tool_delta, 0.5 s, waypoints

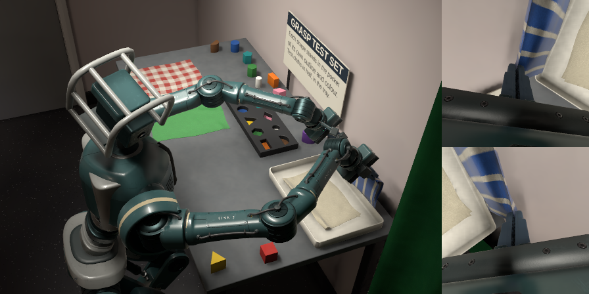R 464 1080 1110, 67 71 23, 67 -70 24, 2. L 392 1084 1293, 66 71 23, -67 70 -25, 3. Base. Camera 1247, 0 66 75, 100 0 0

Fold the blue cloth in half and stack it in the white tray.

R501463492502500501498 L494535493498499499502 B500500500
